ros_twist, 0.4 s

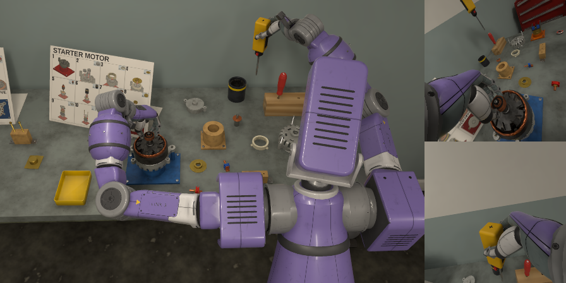R 691 60 427, 33 63 -71, 93 -34 13, 34, tips 24 28 127, 21 79 127, 3 75 128, -13 71 123. L 473 443 184, 0 0 -100, -70 72 0, 20, tips 8 -27 123, 31 -63 125, 7 -62 124, -10 -43 55. Base. Camera -467 290 1151, 68 -4 -73, -4 -100 2

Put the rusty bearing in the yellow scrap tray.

right_twist: {linear: {x: 0.000, y: 0.000, z: 0.000}, angular: {x: 0.00, y: 0.00, z: 0.00}}
right_gripper: {position: 0.020}
right_thumb: {thumb_x: 0.000, thumb_y: 0.000, thumb_z: 0.000}
right_index: {index_x: 0.000, index_y: 0.000, index_z: 0.000}
right_middle: {middle_x: 0.000, middle_y: 0.000, middle_z: 0.000}
right_ring: {ring_x: 0.000, ring_y: 0.000, ring_z: 0.000}
left_twist: {linear: {x: 0.000, y: 0.000, z: 0.080}, angular: {x: 0.00, y: 0.00, z: 0.00}}
left_gripper: {position: 0.007}
left_thumb: {thumb_x: 0.002, thumb_y: 0.035, thumb_z: 0.024}
left_index: {index_x: 0.003, index_y: -0.023, index_z: 0.013}
left_middle: {middle_x: 0.001, middle_y: -0.023, middle_z: 0.014}
left_ring: {ring_x: 0.000, ring_y: 0.000, ring_z: 0.000}
cmd_vel: {linear: {x: 0.000, y: 0.000}, angular: {z: 0.000}}
